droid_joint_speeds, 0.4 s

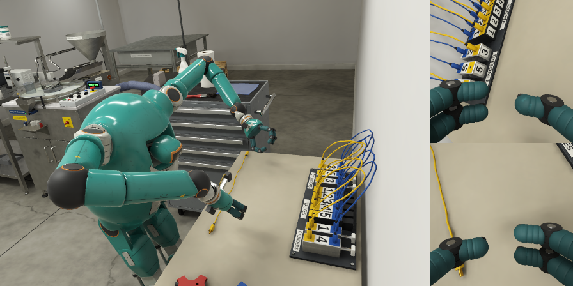R joints 94 81 -92 118 116 -35 57, 440 -138 101, 14 61 -78, 97 -26 -4, 22, tips 0 -20 129, 12 19 131, -12 19 130. L joints 51 107 -70 129 117 8 2, 452 298 109, 72 -51 -47, -64 -22 -74, 23, tips 0 21 129, 12 -19 130, -12 -19 131. Torso joints 468. Base. Camera 763 -923 737, -38 82 -43, 92 37 -10

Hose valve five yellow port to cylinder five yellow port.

[0.15, -0.10, -0.06, 0.04, -0.14, -0.29, 0.17, 0.83, 0.000, 0.000, 0.000, 0.000, 0.000, 0.000, 0.000, 0.000, 0.000, -0.07, 0.23, 0.24, 0.02, -0.58, -0.57, 0.67, 0.82, 0.000, 0.000, 0.000, 0.000, 0.000, 0.000, 0.000, 0.000, 0.000, 0.000, 0.000, 0.000, 0.000]
